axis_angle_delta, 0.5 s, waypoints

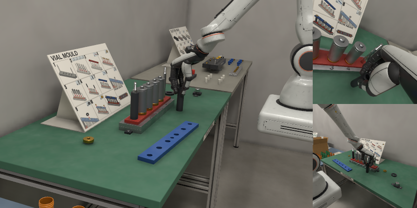R 545 3 94, 0 0 -100, 90 -44 0, 15, tips 23 49 175, 31 83 177, 5 88 179, -18 82 173, -39 84 155. Base. Camera 64 1378 480, 38 -88 -30, -91 -41 5

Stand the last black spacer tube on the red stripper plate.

position: 1.3 -0.3 9.3; rotation: 0.77 -0.64 0.06 0.1; gripper: 0.0; thumb: 0.0 2.9 -1.1; index: -0.2 -1.4 -0.5; middle: 0.2 -1.6 -0.6; ring: 0.0 -0.2 0.0; little: 0.0 -0.2 0.0
base: 0.0 0.0 0.0
